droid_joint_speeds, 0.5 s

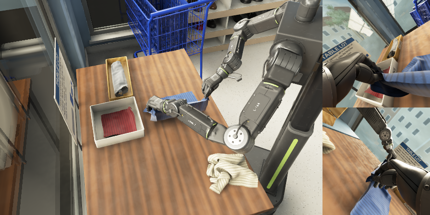R joints 50 21 -94 118 7 -51 53, 348 132 960, 16 27 -95, 49 81 32, 0, tips 15 48 102, 17 58 105, 5 34 103, -11 41 102, -23 43 92. L joints 12 56 -27 99 39 -24 19, 564 315 961, 40 -11 -91, -88 23 -42, 0, tips 14 -31 105, 22 -40 105, 3 -41 107, -11 -39 102, -23 -40 92. Torso joints 841. Base. Camera 124 1065 1906, 31 -60 -74, -90 -43 -3

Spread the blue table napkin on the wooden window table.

[-0.18, -0.26, -0.10, -0.26, -0.19, -0.09, 0.08, 1.00, 0.000, 0.000, 0.000, 0.000, 0.000, 0.000, 0.000, 0.000, 0.000, 0.000, 0.000, 0.000, 0.000, 0.000, 0.000, -0.12, 0.13, -0.11, -0.15, 0.15, 0.28, -0.08, 1.00, 0.000, 0.000, 0.000, 0.000, 0.000, 0.000, 0.000, 0.000, 0.000, 0.000, 0.000, 0.000, 0.000, 0.000, 0.000, 0.000, 0.000, 0.000, 0.000]
